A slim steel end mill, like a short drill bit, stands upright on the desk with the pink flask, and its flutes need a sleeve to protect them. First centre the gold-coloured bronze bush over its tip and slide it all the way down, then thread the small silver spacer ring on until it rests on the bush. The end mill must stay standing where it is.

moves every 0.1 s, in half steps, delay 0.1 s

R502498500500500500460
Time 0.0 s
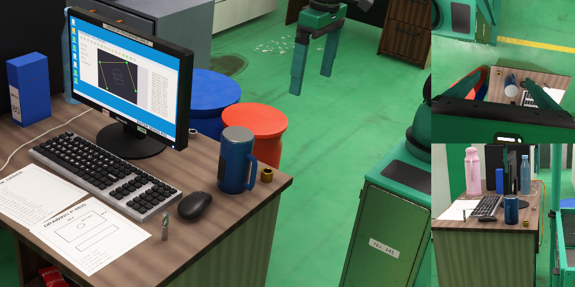C531 R561636553500600500439500420128e652547599

R498518502500500500460
R496546510502498502460
R491576516504490508500
R487594522508480514500
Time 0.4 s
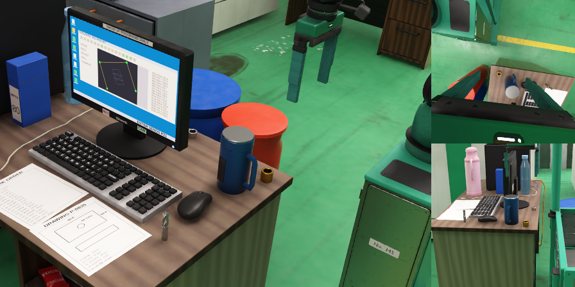C531 R560643554499600501441500419113e651548599

R483604527513474518466
R483602525513474520500
R483604525511472522500
R485602525509472522500
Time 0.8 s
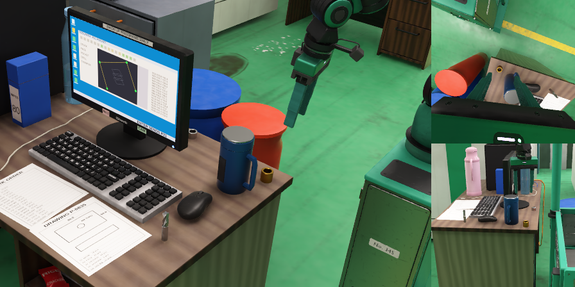C531 R556665560487599507457500410064e649548596

R485602525509472524500
R485604523507472524500
R487594520505480518500
R489584518502488510500
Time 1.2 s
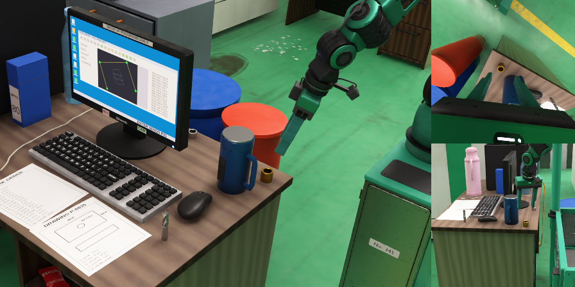C531 R552688565470595508475500403064e643550593

R490562510502494506500
R492538506
R496520502
R500506500
